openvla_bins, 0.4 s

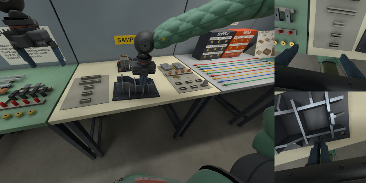R 30 -43 511, 0 75 67, 99 -8 9, 5. L -386 -120 395, 0 74 67, 99 -7 8, 110. Camera 389, 0 -74 -67

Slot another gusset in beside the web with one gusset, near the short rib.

128 138 137 128 128 128 0 128 128 128 128 128 128 255
